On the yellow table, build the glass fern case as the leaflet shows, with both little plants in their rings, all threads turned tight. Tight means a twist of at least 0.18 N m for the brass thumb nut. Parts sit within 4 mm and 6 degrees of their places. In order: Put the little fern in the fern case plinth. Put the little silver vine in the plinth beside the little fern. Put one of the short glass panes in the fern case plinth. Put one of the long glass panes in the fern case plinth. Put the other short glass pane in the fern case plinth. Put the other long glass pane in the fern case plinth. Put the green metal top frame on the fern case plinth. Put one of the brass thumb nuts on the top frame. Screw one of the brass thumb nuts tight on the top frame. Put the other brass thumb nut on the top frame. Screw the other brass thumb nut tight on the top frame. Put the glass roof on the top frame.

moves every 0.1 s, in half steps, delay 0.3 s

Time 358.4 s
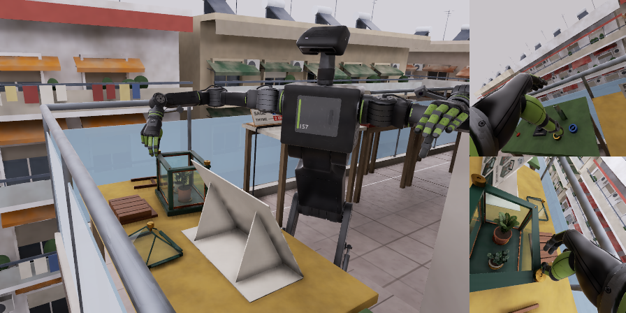C517 R418598586499600500496500400026t513532622i523573625m506573625r490540566l478539559e477547654 L604541428449579466549560564096t515512623i521394624m504394625r487393622l472396602e697542504

R499500504t499494500
Rt499504499
Rt499508500
hold
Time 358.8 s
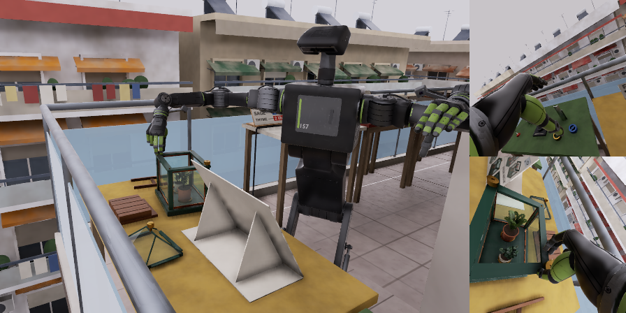C517 R422598592499600501495500400043t516515625i523573625m506573625r490540566l478539559e481548658 L604540429448578466549560564096t515512623i521394624m504394625r487393622l472396602e697542504

hold
R504496501
hold
R502498502
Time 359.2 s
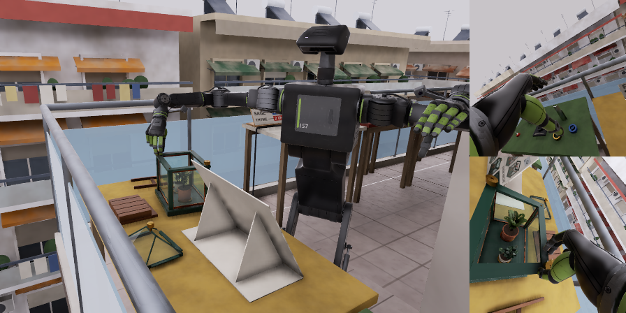C517 R422598592500600501495501400039t515519625i523573625m506573625r490540566l478539559e481548657 L603541428449579466549560564096t515512623i521394624m504394625r487393622l472396602e697542504

hold
hold
R502482500
R498466502
R489468508
